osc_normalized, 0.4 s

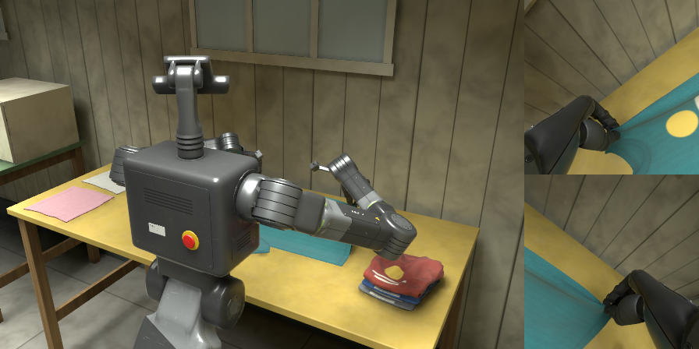R 578 -180 170, 16 0 -99, 99 1 16, 0, tips 14 40 124, 22 50 126, 3 50 125, -13 47 122, -28 49 109. L 576 195 169, 16 0 -99, -99 -1 -16, 0, tips 16 -38 125, 22 -52 126, 6 -51 126, -13 -47 121, -28 -49 109. Base. Camera -831 -707 905, 78 49 -39, 52 -85 -2

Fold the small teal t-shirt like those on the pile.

[0.089, 0.041, 0.234, 0.002, -0.057, -0.001, 1.00, 0.000, 0.000, 0.000, 0.000, 0.000, 0.000, 0.000, 0.000, 0.000, 0.000, 0.000, 0.000, 0.000, 0.000, 0.000, 0.089, 0.037, 0.232, 0.000, -0.056, 0.000, 1.00, 0.000, 0.000, 0.000, 0.000, 0.000, 0.000, 0.000, 0.000, 0.000, 0.000, 0.000, 0.000, 0.000, 0.000, 0.000, 0.000, 0.000, 0.000]
